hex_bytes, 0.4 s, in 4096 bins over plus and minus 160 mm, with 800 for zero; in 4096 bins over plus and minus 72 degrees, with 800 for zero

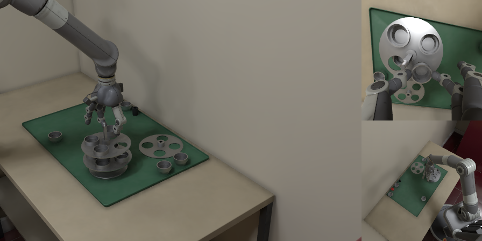R -254 845 1455, -1 100 1, -72 -2 70, 47, tips 0 -36 176, 30 95 176, 0 34 178, -30 95 176. Base. Camera 999, 0 49 87, 100 0 0

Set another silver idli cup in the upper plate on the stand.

8028008BC800800800C9E800800800800800800800800800800800800800800800
